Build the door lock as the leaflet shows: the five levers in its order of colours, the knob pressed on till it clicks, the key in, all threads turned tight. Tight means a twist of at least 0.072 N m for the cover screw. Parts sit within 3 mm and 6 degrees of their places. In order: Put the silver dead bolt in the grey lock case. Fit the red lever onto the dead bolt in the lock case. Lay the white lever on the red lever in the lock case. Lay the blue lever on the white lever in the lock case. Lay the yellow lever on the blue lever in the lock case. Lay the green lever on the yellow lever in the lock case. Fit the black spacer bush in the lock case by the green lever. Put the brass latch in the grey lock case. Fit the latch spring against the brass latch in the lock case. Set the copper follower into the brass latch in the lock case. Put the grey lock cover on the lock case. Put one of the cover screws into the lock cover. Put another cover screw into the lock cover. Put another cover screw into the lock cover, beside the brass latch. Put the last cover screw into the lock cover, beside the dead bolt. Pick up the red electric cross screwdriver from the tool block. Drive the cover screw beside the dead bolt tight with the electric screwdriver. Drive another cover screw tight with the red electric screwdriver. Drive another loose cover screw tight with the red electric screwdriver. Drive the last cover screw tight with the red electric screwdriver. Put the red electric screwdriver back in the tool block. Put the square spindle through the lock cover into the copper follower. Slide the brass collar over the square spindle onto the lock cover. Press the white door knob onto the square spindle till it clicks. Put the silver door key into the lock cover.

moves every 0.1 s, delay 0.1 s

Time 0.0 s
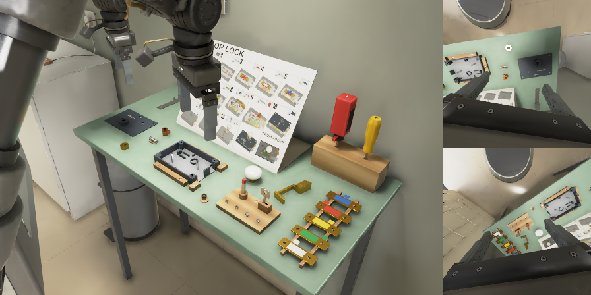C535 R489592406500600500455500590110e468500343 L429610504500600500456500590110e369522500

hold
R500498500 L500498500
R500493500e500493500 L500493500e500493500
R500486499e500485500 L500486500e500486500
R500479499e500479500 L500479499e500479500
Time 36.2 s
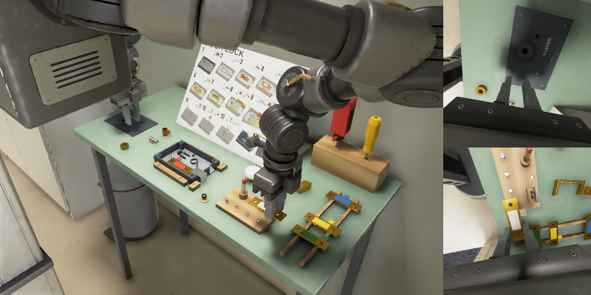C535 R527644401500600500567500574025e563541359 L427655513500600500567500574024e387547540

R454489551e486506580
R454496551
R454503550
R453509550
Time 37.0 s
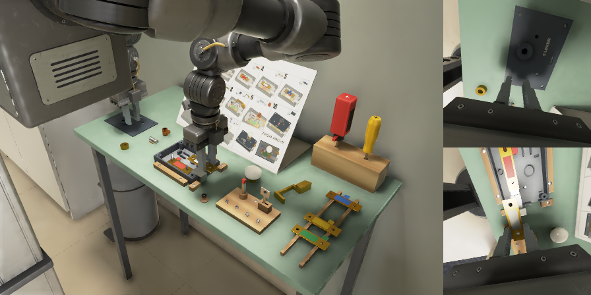C535 R488646443500600499567501574025e541551418 L427655513500600500567500574024e387547540

R467512535e464508531
R474513527
R482511520
R490508512
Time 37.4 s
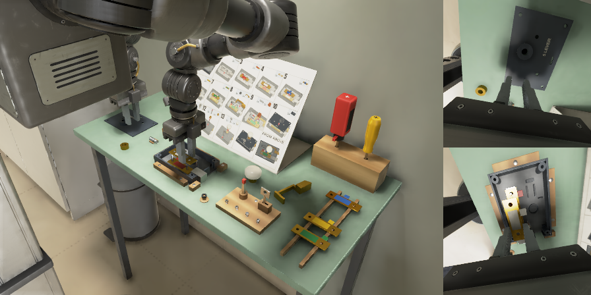C535 R475651457500600499567501574025e525555431 L427655513500600500567500574024e387547540

R496505505
R499503501
hold
hold
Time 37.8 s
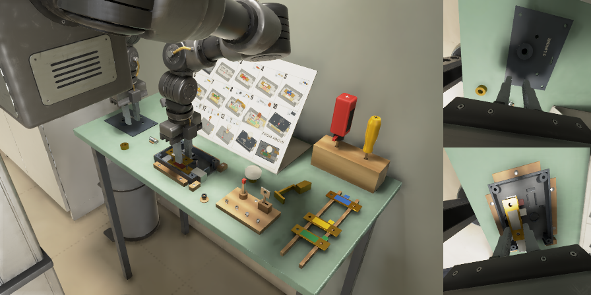C535 R473653459500600500567500574025e521557433 L427655513500600500567500574024e387547540

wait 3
R500501499
R501504499
R501509500
R500513500
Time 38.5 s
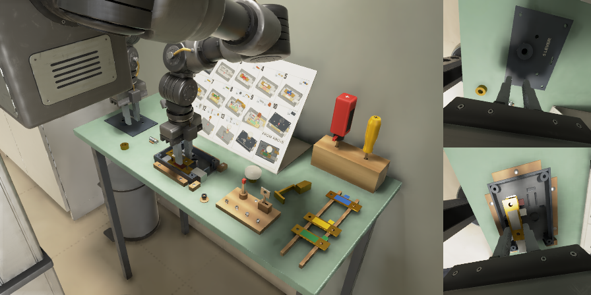C535 R474654459500600500567500574025e521557433 L427655513500600500567500574024e387547540

R499515500
R500514500
R500509500
R500504500
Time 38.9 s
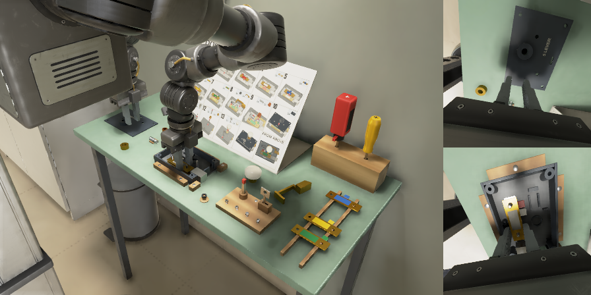C535 R474660459500600500567500574025e520561432 L427655513500600500567500574024e387547540

hold
hold
R500500500500500500510
R500500500500500500505
hold
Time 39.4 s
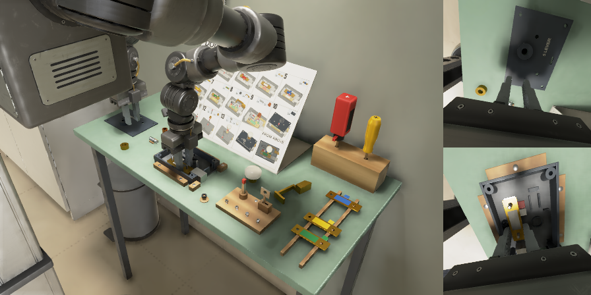C535 R474661459500600500567500574028e520561432 L427655513500600500567500574024e387547540

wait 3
R500496499
R500490499
R503483499
R507478498
